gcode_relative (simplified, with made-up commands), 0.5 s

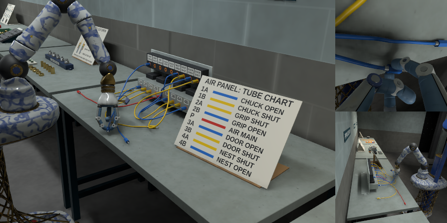R 351 -239 26, -20 -32 -93, -51 -78 37, 19, tips 0 28 103, 13 1 144, -10 2 144. Base. Camera -236 -1452 609, 56 75 -36, 81 -59 2

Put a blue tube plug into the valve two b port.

G91 G1 X35.5 Y41.9 Z50.7 A1.8 B-0.8 C27.8 S3.8
